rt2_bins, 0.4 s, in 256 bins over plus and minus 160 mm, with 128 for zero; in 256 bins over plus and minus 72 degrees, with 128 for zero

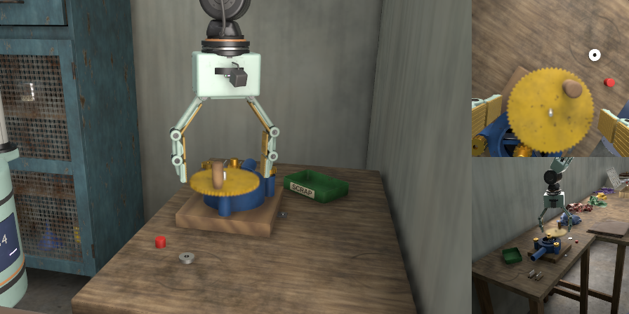R 671 46 118, -1 -1 -100, -91 -42 1, 155. Base. Camera 877 -734 407, -22 93 -30, 97 23 1

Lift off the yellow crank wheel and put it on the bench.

0 128 128 125 128 128 128 88 128 128 128
